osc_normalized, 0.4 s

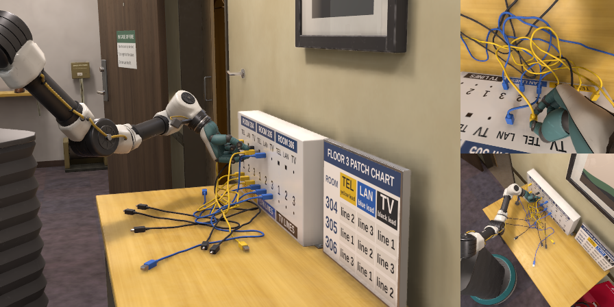R 562 -468 165, 18 -98 -9, 11 11 -99, 0, tips 14 37 123, 17 58 125, 7 45 63, -10 43 56, -22 42 51. Base. Camera -933 -1306 496, 84 50 -19, 51 -86 -2

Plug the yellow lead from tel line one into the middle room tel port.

[0.025, -0.033, 0.011, 0.016, 0.019, 0.007, 1.00, 0.000, 0.000, 0.000, 0.000, 0.000, 0.000, 0.000, 0.000, 0.000, 0.000, 0.000, 0.000, 0.000, 0.000, 0.000, 0.000, 0.000, 0.000]
